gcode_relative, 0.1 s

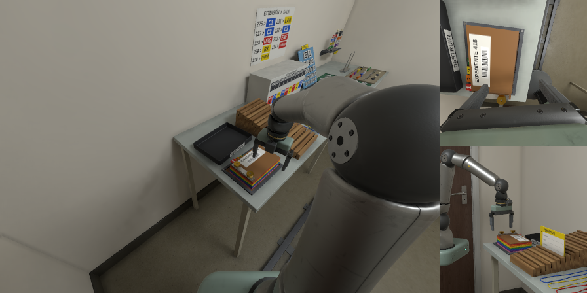R 455 -40 121, -1 1 -100, -58 -81 0, 110. Base. Head 0 42. Camera 16 150 588, 74 0 -67, 0 -100 0

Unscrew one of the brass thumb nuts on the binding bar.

G91 G1 X-1.3 Y4.9 Z-1.0 A-0.1 B0.0 C-6.3 S110.0
